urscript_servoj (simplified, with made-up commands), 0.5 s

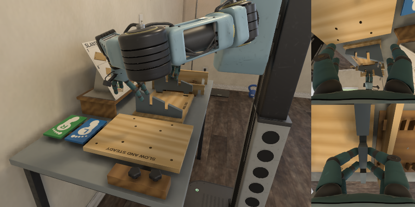R joints 47 86 -70 127 -111 69 -46, 366 -329 127, 11 1 -99, 1 -100 -1, 12, tips 18 -14 129, 19 14 130, -19 14 130, -19 -14 130. L joints 74 58 -82 110 -79 74 33, 423 146 205, -11 -40 -91, 97 -26 0, 112, tips 19 66 131, 19 -66 131, -19 -66 131, -19 66 131. Torso joints 738. Base. Camera 91 821 499, 29 -86 -42, -95 -32 0
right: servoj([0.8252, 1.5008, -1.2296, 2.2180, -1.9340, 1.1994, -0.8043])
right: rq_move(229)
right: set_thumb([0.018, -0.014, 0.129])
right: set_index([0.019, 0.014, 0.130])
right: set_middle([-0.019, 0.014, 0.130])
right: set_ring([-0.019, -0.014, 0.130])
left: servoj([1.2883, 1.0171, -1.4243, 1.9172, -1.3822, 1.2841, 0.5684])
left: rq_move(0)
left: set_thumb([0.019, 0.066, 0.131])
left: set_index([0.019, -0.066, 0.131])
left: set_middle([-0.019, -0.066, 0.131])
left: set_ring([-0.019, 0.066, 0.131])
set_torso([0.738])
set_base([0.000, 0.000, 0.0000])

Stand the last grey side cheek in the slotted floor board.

right: servoj([0.8121, 1.4922, -1.2391, 2.2061, -1.9522, 1.1820, -0.8020])
right: rq_move(255)
right: set_thumb([0.018, 0.005, 0.120])
right: set_index([0.019, -0.016, 0.112])
right: set_middle([-0.019, -0.016, 0.112])
right: set_ring([-0.019, 0.016, 0.112])
